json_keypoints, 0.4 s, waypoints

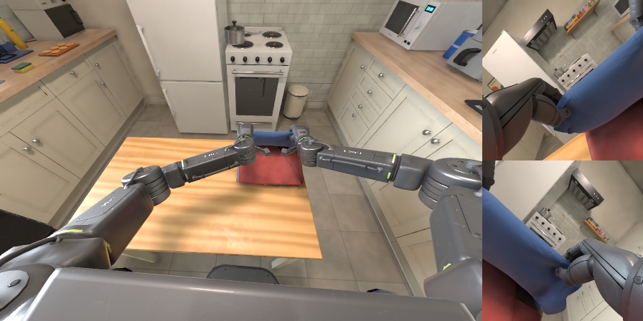R 654 -178 156, 55 2 -84, 84 3 55, 1, tips 15 37 102, 18 53 106, 3 50 105, -11 45 103, -23 46 92. L 648 8 156, 55 1 -84, -83 -3 -55, 2, tips 15 -36 102, 19 -52 106, 6 -50 105, -11 -45 103, -23 -44 92. Base. Head 4 52. Camera 130 4 642, 61 4 -79, 7 -100 0
{"right": {"points": [589.0, -180.4, 256.8, 645.6, -178.8, 150.5, 663.3, -178.1, 162.0], "thumb": [15.4, 37.3, 102.3], "index": [17.8, 52.5, 105.7], "middle": [3.1, 49.8, 105.2], "ring": [-10.9, 45.2, 102.5], "little": [-23.5, 45.7, 91.7]}, "left": {"points": [582.1, 6.0, 255.8, 638.9, 7.4, 149.5, 657.3, 8.0, 161.7], "thumb": [15.1, -36.0, 102.4], "index": [18.5, -52.0, 106.4], "middle": [6.1, -49.5, 105.3], "ring": [-11.0, -44.9, 103.3], "little": [-22.9, -44.2, 92.0]}, "base": [0.0, 0.0, 0.000], "head": [0.068, 0.907]}

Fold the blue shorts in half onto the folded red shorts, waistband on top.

{"right": {"points": [586.9, -180.6, 254.7, 644.1, -178.9, 148.8, 660.8, -178.3, 159.7], "thumb": [19.5, 72.0, 76.5], "index": [16.8, 27.5, 93.8], "middle": [4.1, 37.2, 98.7], "ring": [-10.6, 44.1, 102.1], "little": [-23.3, 46.6, 91.7]}, "left": {"points": [580.8, 5.9, 256.3, 637.7, 7.2, 150.2, 654.5, 7.8, 161.1], "thumb": [19.6, -70.6, 77.4], "index": [15.8, -23.5, 92.1], "middle": [4.3, -37.1, 98.6], "ring": [-10.5, -41.9, 102.1], "little": [-23.1, -45.7, 92.0]}, "head": [0.066, 0.907]}
